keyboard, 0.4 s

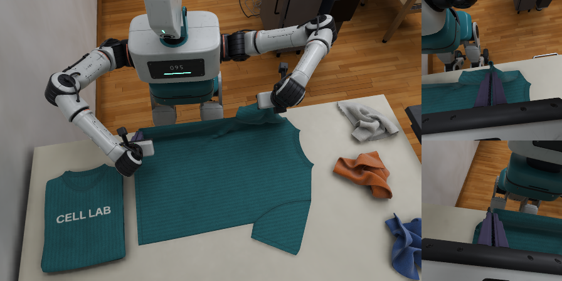R -289 985 531, -11 67 73, 99 0 15, 3. L 186 885 601, -7 89 46, 99 0 16, 5. Base. Camera 1871, -2 89 46, 100 2 0

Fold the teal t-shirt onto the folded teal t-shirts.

R> d2 f11 s16 i2 x2 L> d7 f22 s39 i3 j1 x1
